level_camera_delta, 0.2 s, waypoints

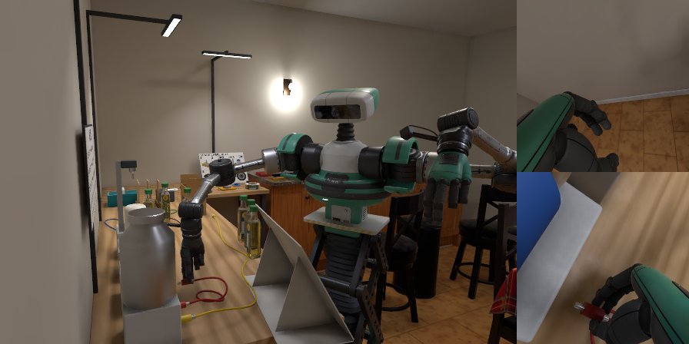R -215 492 1006, 15 87 -47, -22 49 84, 11, tips 16 32 124, 24 59 125, 6 58 125, -10 43 55, -22 42 51. L 375 192 692, 0 100 0, 56 0 83, 32, tips 15 -23 124, 24 -70 125, 6 -70 125, -10 -40 66, -22 -40 60. Base. Camera 547, 0 15 99, 100 -1 0

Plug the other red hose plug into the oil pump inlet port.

R483498492500500500489t501513496i498490497m500494498r500499501l501499500 L500500500500500500501t500501500i500500500m500500500r500499500l500500500 B500500500
